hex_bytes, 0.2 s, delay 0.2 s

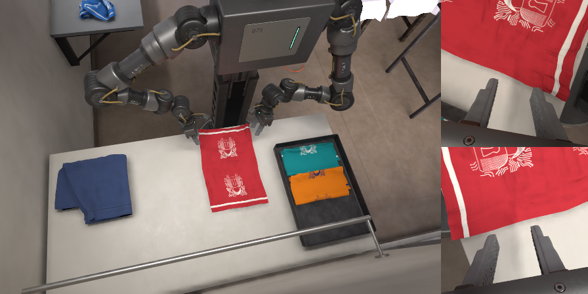R -26 1202 569, 32 92 -22, 9 -27 -96, 41. L 248 1202 624, -21 92 -33, -29 26 92, 41. Base. Camera 2089, 6 91 40, 100 -7 0

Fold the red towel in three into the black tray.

83785583885D7777D3A0E8387A68397B476381DA02800800800
